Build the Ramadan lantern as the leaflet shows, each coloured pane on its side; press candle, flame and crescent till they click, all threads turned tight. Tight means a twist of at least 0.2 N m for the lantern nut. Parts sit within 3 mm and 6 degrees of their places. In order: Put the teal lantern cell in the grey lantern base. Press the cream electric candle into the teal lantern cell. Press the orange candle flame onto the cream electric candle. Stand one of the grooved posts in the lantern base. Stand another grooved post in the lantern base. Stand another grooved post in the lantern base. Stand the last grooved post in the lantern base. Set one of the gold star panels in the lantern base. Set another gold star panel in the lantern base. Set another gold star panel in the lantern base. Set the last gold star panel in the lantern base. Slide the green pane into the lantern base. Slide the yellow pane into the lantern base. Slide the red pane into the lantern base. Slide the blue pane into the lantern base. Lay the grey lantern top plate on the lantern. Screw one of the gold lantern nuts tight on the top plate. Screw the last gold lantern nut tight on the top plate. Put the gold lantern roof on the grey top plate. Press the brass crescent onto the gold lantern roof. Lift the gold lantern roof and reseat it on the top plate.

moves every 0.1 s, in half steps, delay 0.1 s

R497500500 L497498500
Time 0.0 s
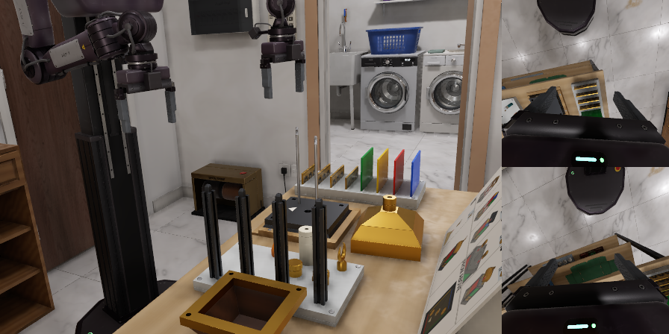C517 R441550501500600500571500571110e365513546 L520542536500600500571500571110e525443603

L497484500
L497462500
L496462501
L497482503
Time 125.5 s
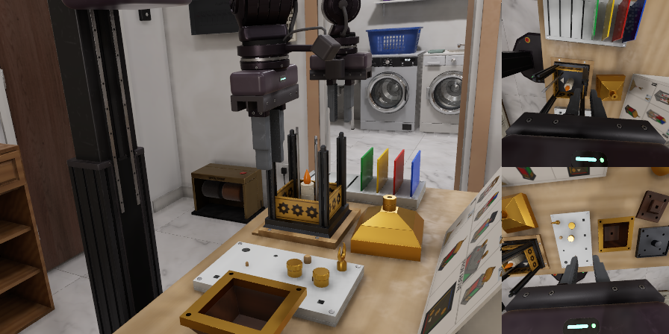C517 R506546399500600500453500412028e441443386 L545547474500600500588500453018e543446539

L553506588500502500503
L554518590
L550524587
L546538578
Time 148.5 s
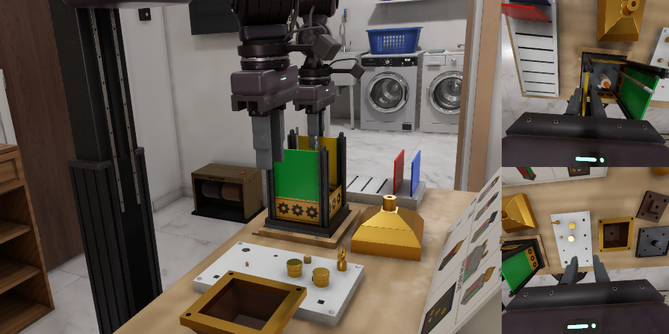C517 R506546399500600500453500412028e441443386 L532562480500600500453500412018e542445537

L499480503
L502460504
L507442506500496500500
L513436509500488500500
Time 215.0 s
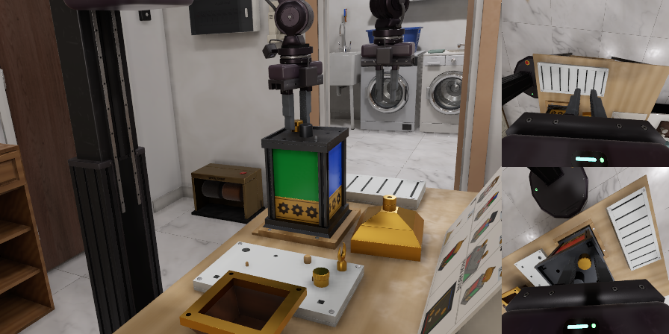C517 R523551480500600500577500563034e489429437 L579546514500600500588500453018e544437568

hold
R496498500
hold
hold
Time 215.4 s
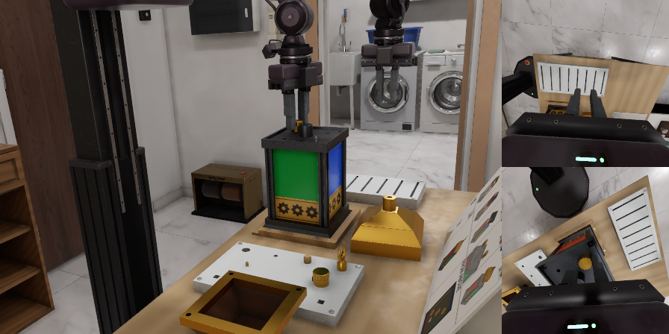C517 R523551479499600500577501564024e489429437 L579546514500600500588500453018e544437568

hold
R498498501501508497500
R498498501501546497500
R498498501502586499500
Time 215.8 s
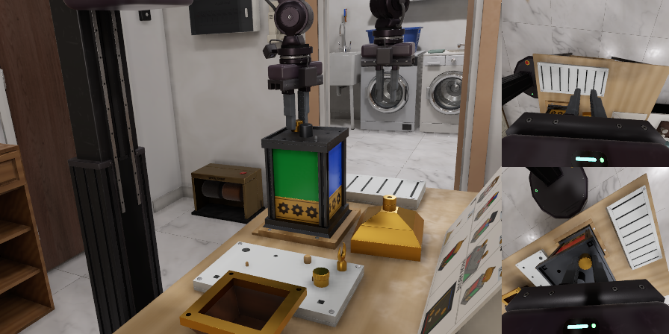C517 R523551479500600500582500558024e489429437 L579546514500600500588500453018e544437568

R498498501502602499500
R498498501499606498500
R498498501499606498500
R498498501501606497500
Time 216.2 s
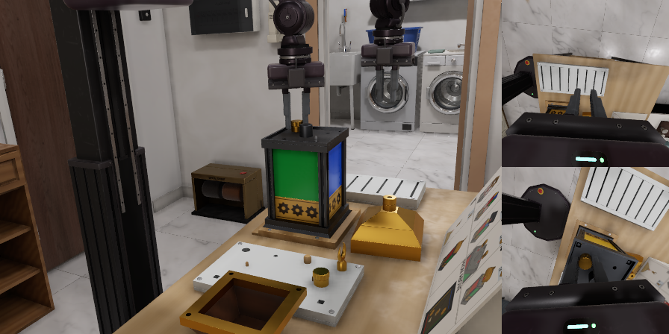C517 R523551479499600500597500476024e488438430 L579546514500600500588500453018e544437568

R498498501501608497500
R498498501501608497500
R498498501499606498500
R498498501500606500500
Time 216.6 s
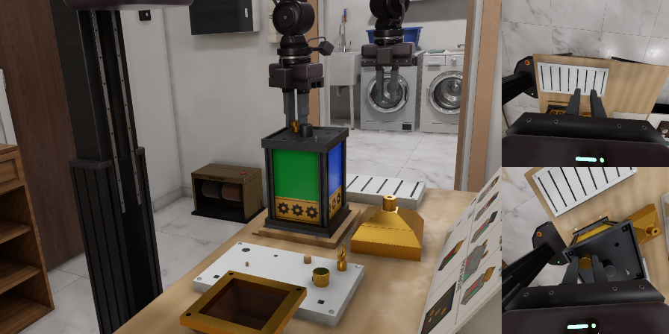C517 R522551479500600500558500418024e486444427 L579546514500600500588500453018e544437568

R500498500499608498500
R500498500499606498500
R500498500499606498500
R500498500499608498500
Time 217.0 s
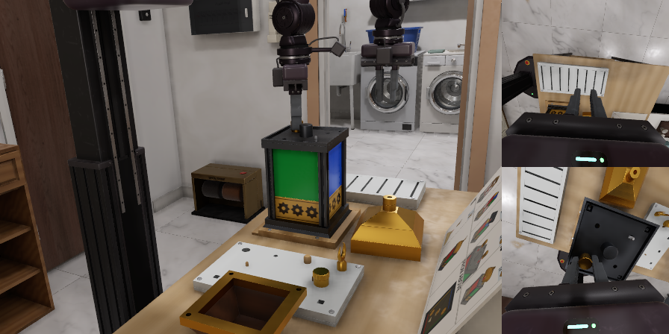C517 R522551479500600500482500402024e484452424 L579546514500600500588500453018e544437568

R500498500499608498500e499508503
R500498500500606500500
R499498498500604500500e501500502
R499498498500606500500e503494503
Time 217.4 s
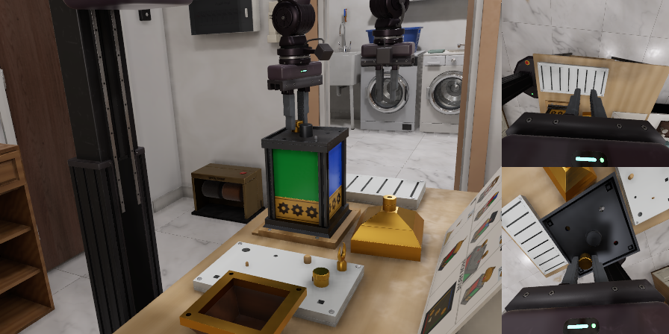C517 R522551480500600500416500446024e483456423 L578546514500600500588500453018e544436568

R499498498500606500500e503494503
R497498499500606500500e501502502
R497498499500606500500e498506501
R497498499500606500500e502500504
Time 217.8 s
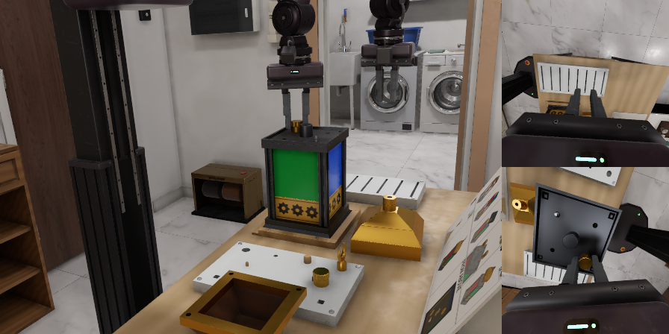C517 R523551480500600500403500523024e483456423 L579546514500600500588500453018e544437568

R497498499500606500500e502500504
R497498499500606500500e502500504
R497498499500606500500e502504504
R497498499500606500500e502502504
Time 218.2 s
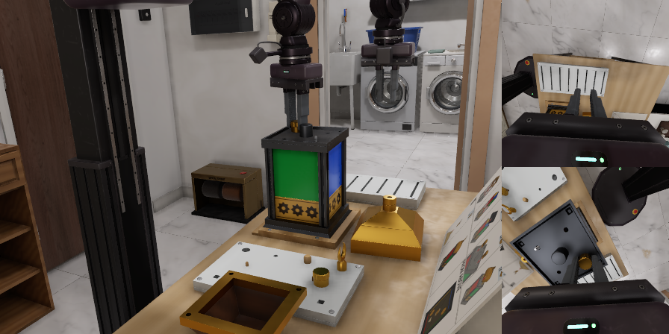C517 R523551480500600500450500586024e483456423 L579546514500600500588500453018e544436567

R497498499500604500500e502504504
R497498499500598500500
R496498500500562500500
hold
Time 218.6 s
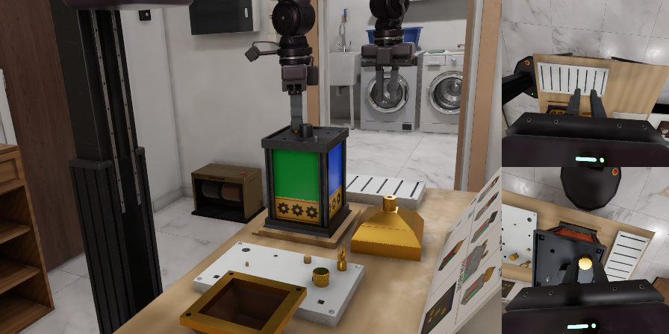C517 R523551479500600500523500597024e482459423 L579546514500600500588500453018e544436568

hold
R496498500500500500500
hold
R496498500500500500510
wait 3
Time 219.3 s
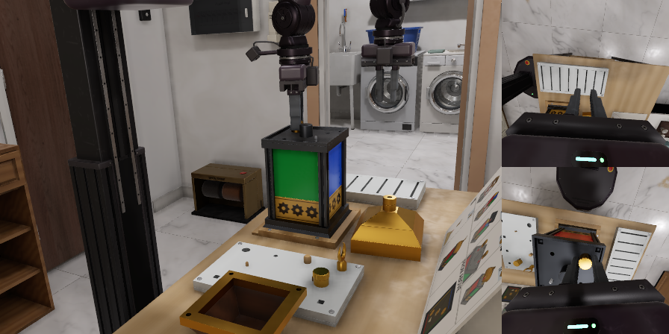C517 R523551479500600500524500597024e482459423 L579546514500600500588500453018e544436568

hold
hold
R499500498500492500500
R499500498500456500500
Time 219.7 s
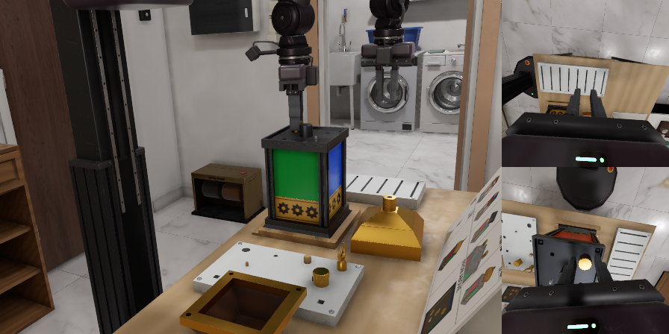C517 R523551480500600500522500598034e482458423 L579546514500600500588500453018e544436568

R497498499500416500500e510474507
R496498500500398500500
R496498500500394500500e511468510
R497498499500394500500
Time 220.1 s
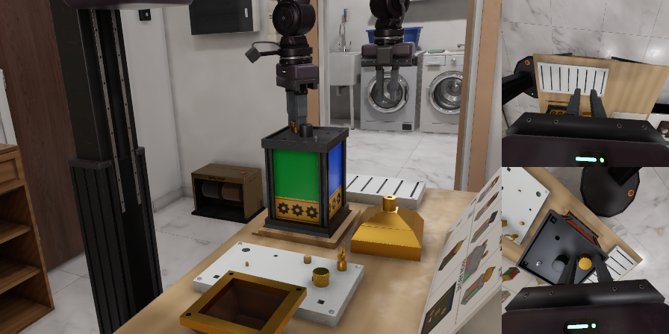C517 R523551480500600500462500593034e483454424 L579546514500600500588500453018e544436567

R497498499500394500500e513464514
R497500499500394500500
R497498499500396500500
R497496499500396500500e510468517
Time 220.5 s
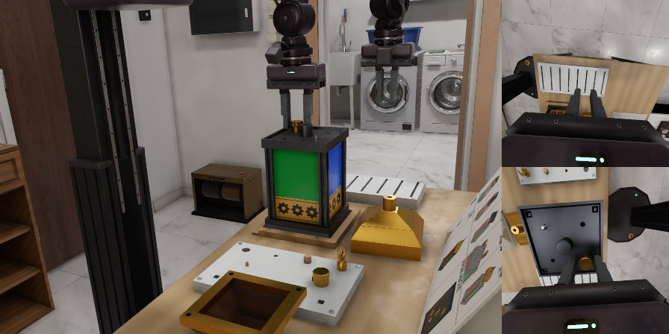C517 R523551480500600500407500536034e486447426 L579546514500600500588500453018e544437568

R497498497500394500500
R497498499502394499500e508464518
R496498500502394499500
R497498499500396500500
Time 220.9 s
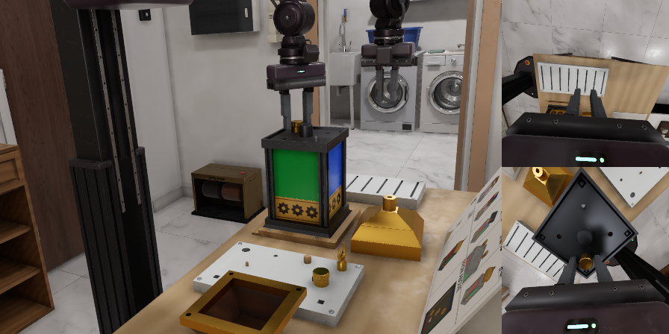C517 R523551479500600500414500449034e488437431 L579546514500600500588500453018e544436567

R496500500500396500500
R497498499502394499500e504480518
R497498499502394499500e502496504
R497498499499396498500e500504500
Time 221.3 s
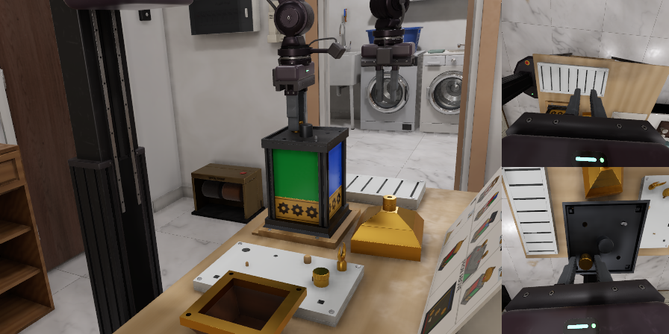C517 R523551480500600500468500405034e489432434 L579546514500600500588500453018e544436567

R497498499499396498500e501502502
R496498500500394500500e501504502
R497498499500394500500e501504502
R497500499500394500500e501506502
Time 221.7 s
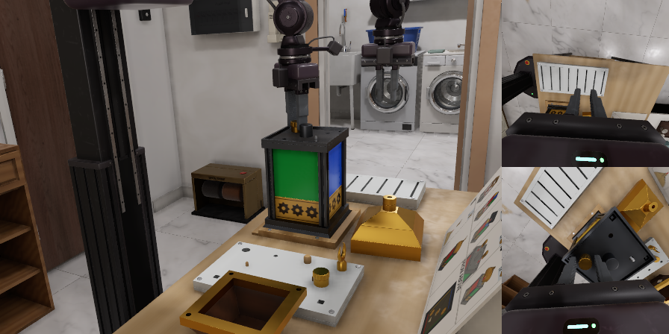C517 R523551480500600500546500411034e489432434 L579546514500600500588500453018e544436567

R497498499500394500500e502504504
R497498499500394500500e502502504
R496500500500394500500e501502502
R496498500500396500500e501506502
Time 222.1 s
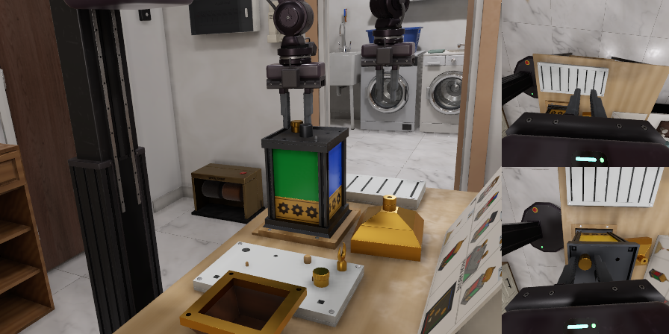C517 R523551480500600500596500472034e489432434 L579546514500600500588500453018e544436567

R497498499500394500500e501500502
R497498499500394500500e501500502
R497498499500402500500
R497498499500440500500
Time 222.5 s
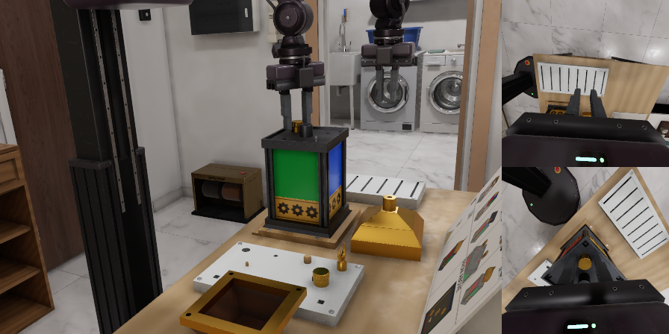C517 R523551480500600500587500549034e489432434 L579546514500600500588500453018e544436567

R497498499500478500500
R496500500
R497500497500500500466
hold
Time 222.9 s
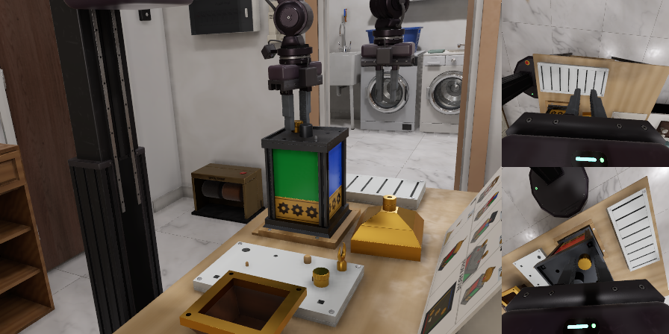C517 R523551480500600500577500564034e489430436 L579546514500600500588500453018e544436567

R497498499
hold
hold
hold
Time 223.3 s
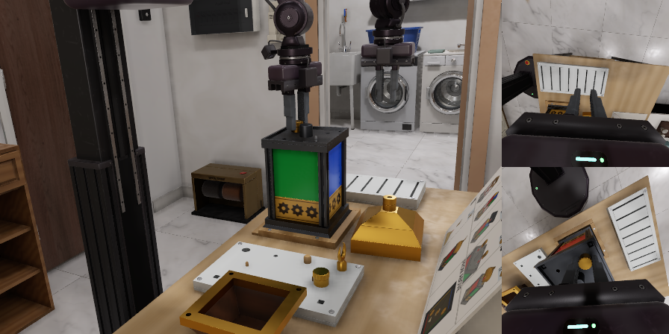C517 R523551479500600500577500564024e489430436 L578546514500600500588500453018e544436567

R498498501500508500500
R496498502500544500500
R496498502500582500500
R496498502500598500500
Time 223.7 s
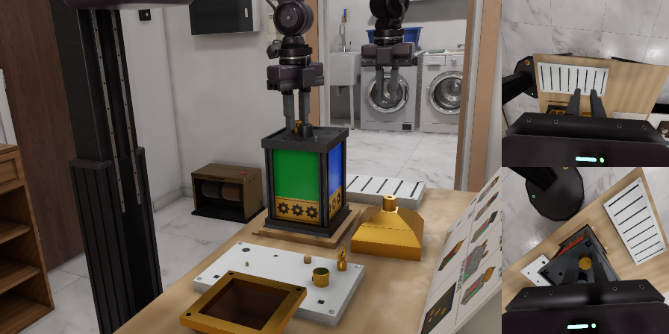C517 R523551479500600500593500537024e488434433 L579546514500600500588500453018e544436567

R498498501502602499500
R498498501502602499500
R498498501500602500500
R498498501500604500500
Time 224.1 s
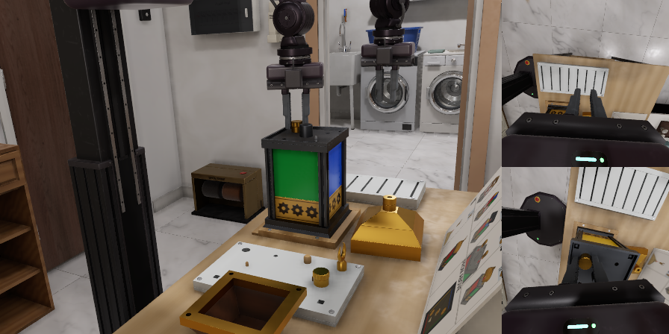C517 R522551479500600500592500462024e487441428 L578546514500600500588500453018e544436568

R498498501500604500500
R498498501499602498500
R498498501499602498500
R500498500499602498500
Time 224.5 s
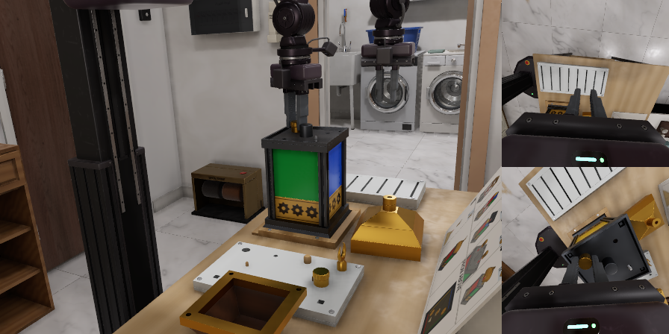C517 R522551479500600500548500412024e485447426 L579546514500600500588500453018e544436568

R500498500499602498500
R500498500499602498500
R500498500499602498500
R500498500499602498500e498508501
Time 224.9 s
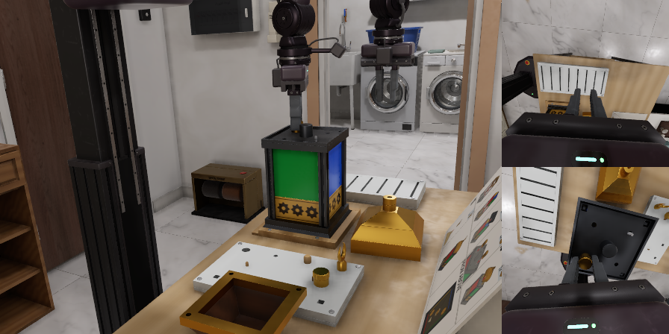C517 R522551480500600500473500404024e483455424 L578546514500600500588500453018e544436568

R500498500499604498500e501500502
R500498500499604498500e502500504
R499498498500602500500e501502502
R499498498500602500500e501500502
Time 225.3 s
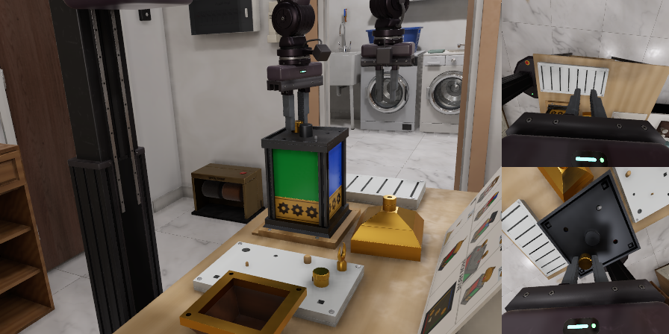C517 R523551480500600500409500458024e483456424 L579546514500600500588500453018e544436567

R497498499500604500500e501502502
R498498501499604498500e501500502
R498498501500604500500e502500504
R498498501500606500500e502498504
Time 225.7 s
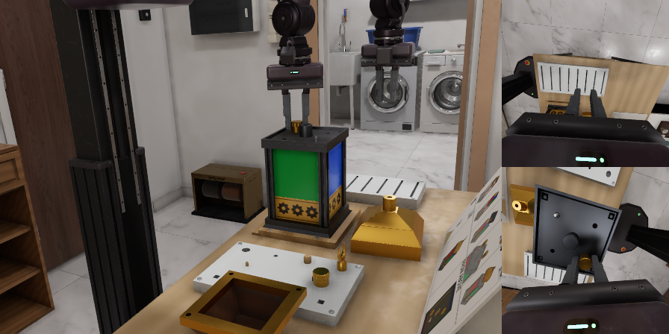C517 R523551479500600500403500524024e483456424 L579546514500600500588500453018e544436567

R497498499500598500500
R497498497500562500500
hold
hold
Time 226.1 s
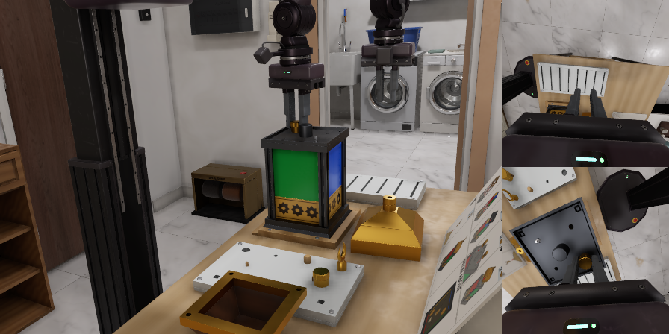C517 R523551480500600500430500571024e482458423 L579546514500600500588500453018e544436567

hold
R497498499500504500510
hold
hold
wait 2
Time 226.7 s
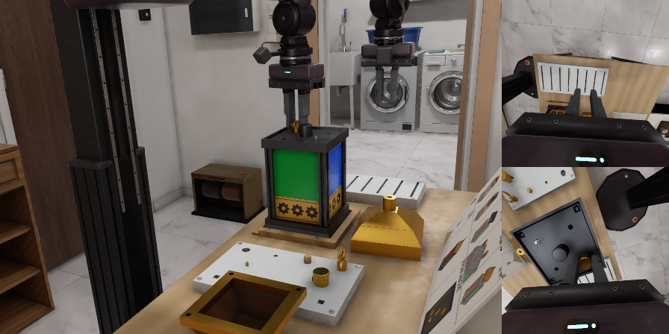C517 R523551480500600500430500572026e482458423 L579546514500600500588500453018e544436567

hold
R496496500e503494503
R495482498e506476499
R496466495500496500500e510454498
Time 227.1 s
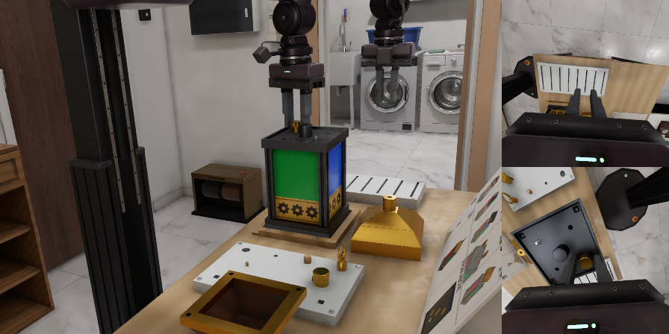C517 R523551479500600500431500573034e482457423 L579546514500600500588500453018e544436567

R497456484499490498500e507438492
R498456470500484500500e499442483
R496470453500476500500
R496488438500468500503
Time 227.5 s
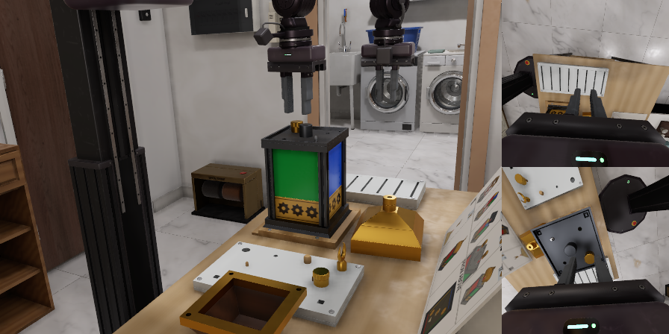C517 R523542475500600500425500566034e483445421 L579546514500600500588500453018e544436568

R498498433500464500500
R497504435500464500500
R497506435500464500500
R498506437500464500500
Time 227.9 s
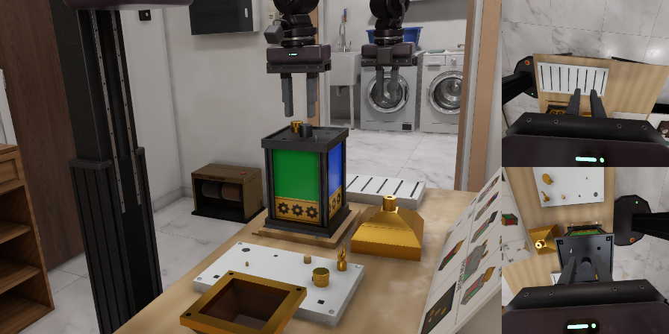C517 R523542461500600500410500543037e478441412 L579546514500600500588500453018e544436568

R497506435500466500500
R497504435500466500500
R497504435500464500500e482482480
R499506435500464500500
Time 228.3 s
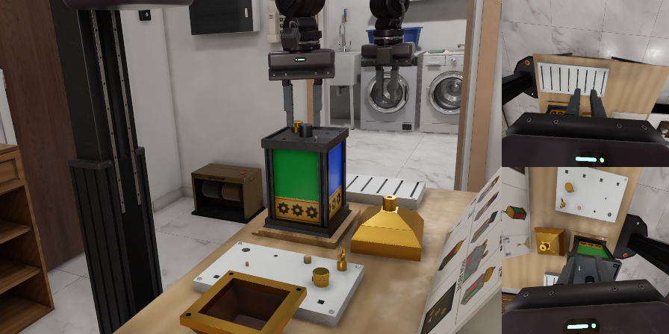C517 R523543447500600500402500517037e473439406 L579546514500600500588500453018e544436568

R499506435500464500500
R495506436500464500503
R497506435500466500500
R497508435500466500500
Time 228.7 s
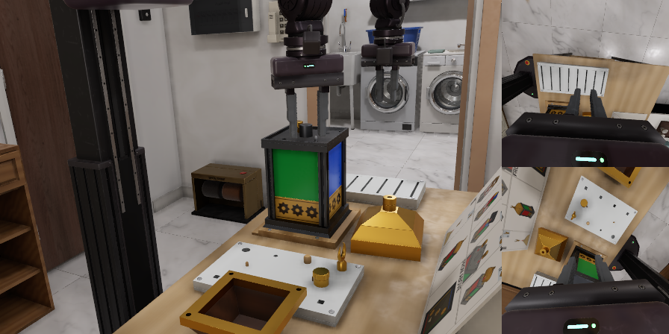C517 R523545432500600500401500490037e468436402 L579546514500600500588500453018e544436568

R496510438500464500500
R499514439499464498500
R499522441499464498500e491518491
R498530442500464500500
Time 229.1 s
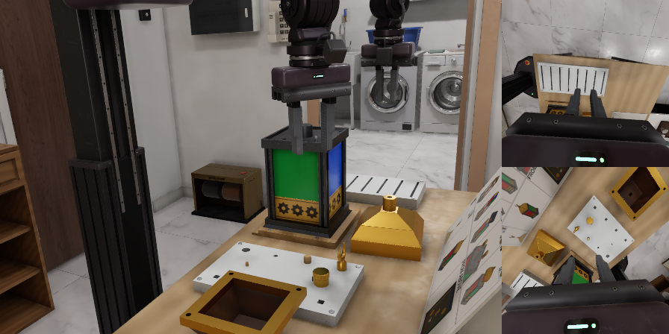C517 R523548418500600500407500463040e465435399 L578546514500600500588500453018e544436568

R498544446500466500500e502538499
R498556452499466498500e505550502
R495574460500468500500e507564510
R498584470500472500500
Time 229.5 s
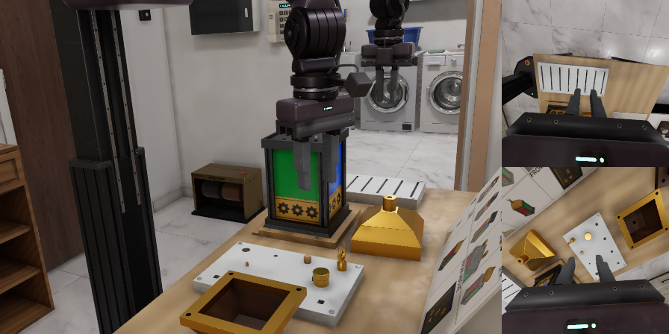C517 R523559407500600500420500441040e464442398 L578546514500600500588500453018e544436568

R497590484499478498500
R499584492499482498500e515572533
R497566497500488500500
R496544502499494498500
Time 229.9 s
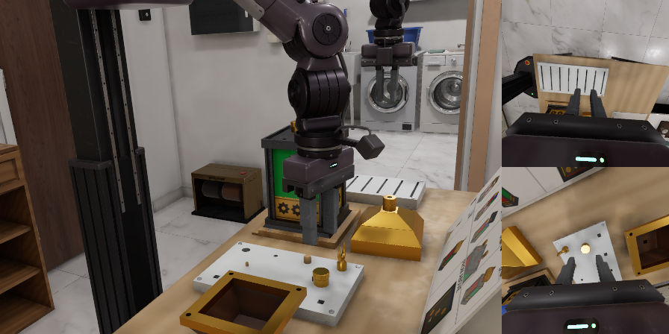C517 R523579403499600500430500428040e467457403 L579546514500600500588500453018e544436568

R496522502
hold
R497498499500500500500
hold
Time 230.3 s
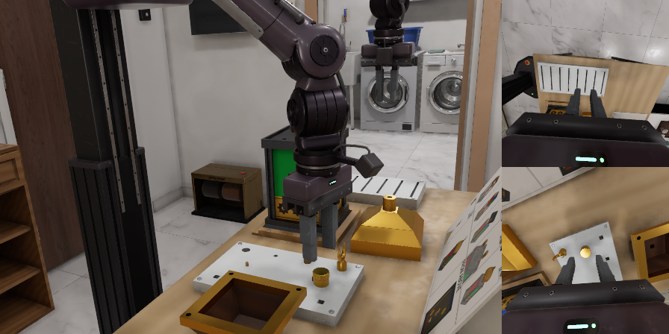C517 R523583403500600500432500427040e467462405 L578546514500600500588500453018e544436568

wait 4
R496498502
hold
hold
R498518501
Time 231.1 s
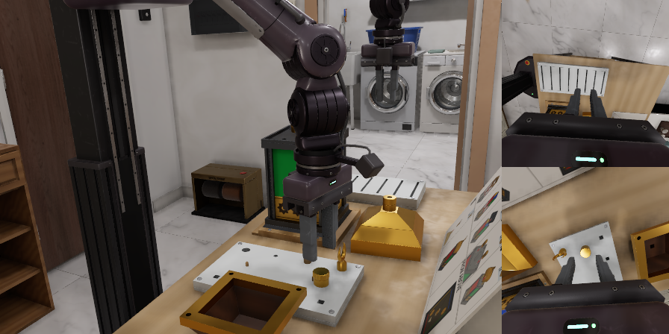C517 R523583403500600500432500427040e467462406 L578546514500600500588500453018e544436568

R498540501
R496550502e510556542
R497546499
R496526500
